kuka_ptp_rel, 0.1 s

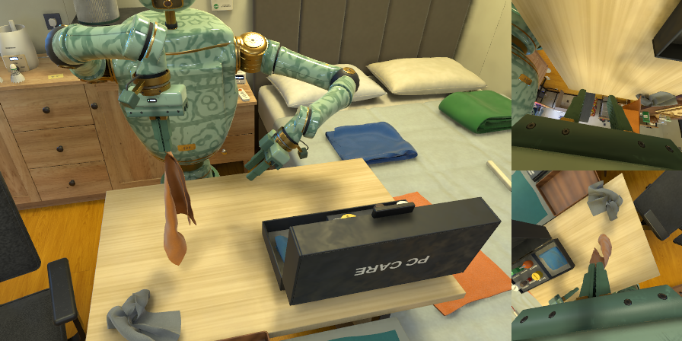R joints 129 4 -102 49 -104 119 -160, 597 -47 376, 9 4 -100, -26 -96 -6, 2. L joints 74 64 -70 114 -86 73 -77, 432 166 157, -7 -70 -71, 99 -11 0, 39. Torso joints 270. Base. Camera 1301 -11 811, -79 17 -59, 21 98 0

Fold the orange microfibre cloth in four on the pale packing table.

R: PTP_REL {A1 0.18, A2 0.35, A3 0.33, A4 1.30, A5 0.15, A6 -0.16, A7 0.17}
R: GRIP(0.0)
L: PTP_REL {A1 -0.16, A2 -0.28, A3 0.19, A4 -0.83, A5 1.08, A6 0.53, A7 -1.71}
